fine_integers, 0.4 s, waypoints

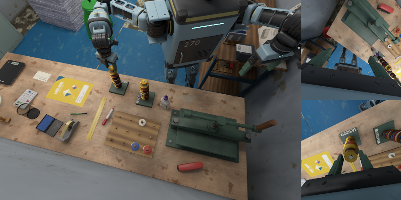R 86 -548 247, 0 0 -100, 56 83 0, 46. L 427 61 496, 0 0 -100, 0 -100 0, 110. Base. Camera 694 -418 985, -42 7 -91, 20 98 -1
8631,-54770,24706,9249,29990,5,4597,42654,6066,49592,-31406,1,20,11000,0,0,0

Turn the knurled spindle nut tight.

8641,-54763,24676,9249,29990,5,2397,42680,6072,49596,-31406,0,18,11000,3,1,1
